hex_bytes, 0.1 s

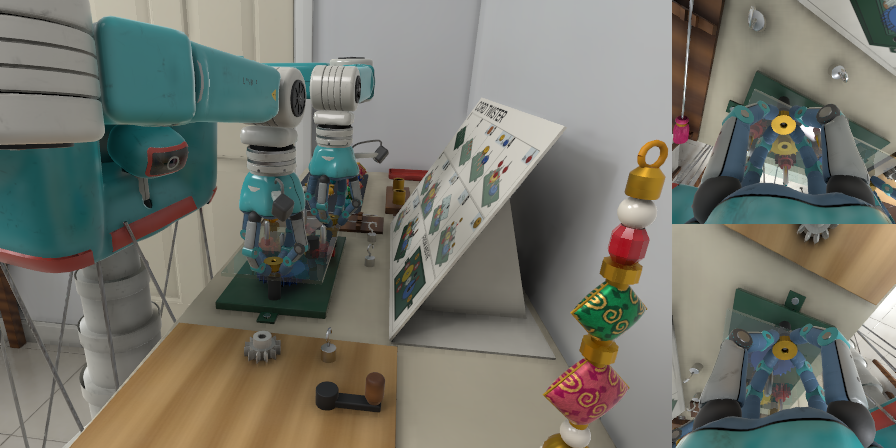R -75 251 530, 0 100 1, -87 0 50, 20, tips 0 -16 122, 18 0 120, 0 17 122, -16 0 122. L 1 248 714, 0 100 1, 92 0 -40, 20, tips 0 17 122, 17 0 123, 0 -17 122, -16 0 123. Base. Camera 314, 1 34 94, 100 -3 0

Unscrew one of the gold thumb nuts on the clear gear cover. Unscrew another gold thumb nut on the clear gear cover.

80080080080180152FF578008008008008008008008008008008008008008008007FA7F6527F44800800800800800800800800800800800800800800800
